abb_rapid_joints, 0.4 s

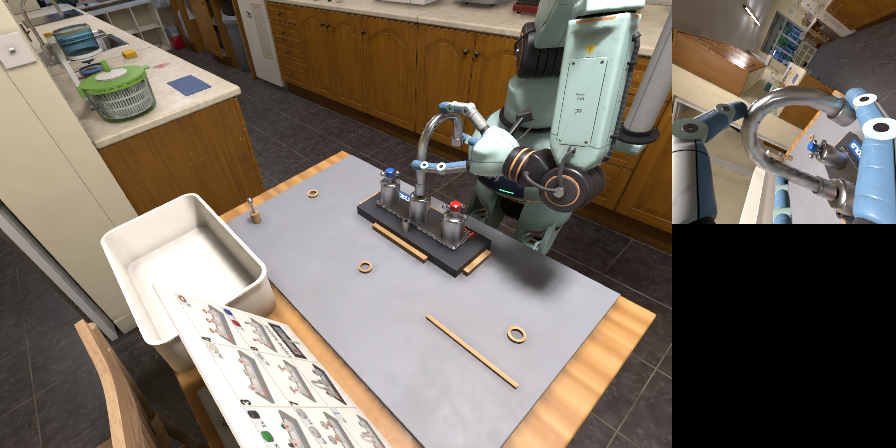R joints -35 39 118 -58 104 -14, 343 -4 1099, -1 -100 2, 0 -2 -100, 128, tips 0 -54 147, 70 39 146, -73 38 146. Torso joints 314. Base. Camera 896 406 1472, -41 -63 -66, -77 62 -12
MoveAbsJ [-34.5,39.3,117.8,-57.5,103.8,-14.4], vmax, fine, tool0;
g_MoveTo 128.3;
Set_thumb [0.0,-53.6,147.0];
Set_index [70.5,39.3,146.1];
Set_middle [-72.8,38.3,146.4];
Set_torso [313.9];
Set_base [0.0,0.0,0.0];

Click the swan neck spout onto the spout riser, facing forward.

MoveAbsJ [-34.6,40.5,117.6,-57.3,103.2,-13.7], vmax, fine, tool0;
g_MoveTo 113.7;
Set_thumb [0.0,-49.2,146.7];
Set_index [53.9,32.8,150.7];
Set_middle [-56.6,33.4,151.3];
Set_base [-0.1,0.0,0.0];
